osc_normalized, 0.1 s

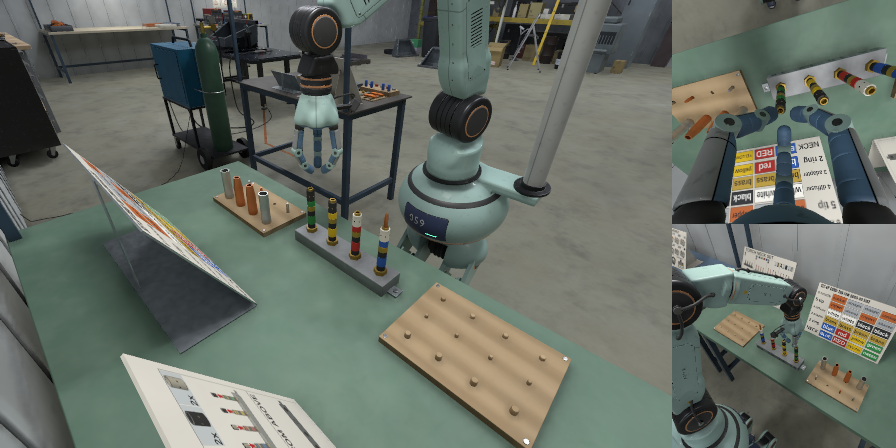R 389 -94 198, 1 1 -100, 68 73 1, 18, tips 0 -17 147, 15 8 146, -14 9 147. Base. Camera 833 404 496, -59 -58 -56, -71 70 2

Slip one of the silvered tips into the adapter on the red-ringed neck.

[-0.013, -0.139, -0.064, 0.000, 0.000, -0.049, 0.75, 0.000, 0.000, 0.000, 0.000, 0.000, 0.000, 0.000, 0.000, 0.000, 0.000, 0.000, 0.000]
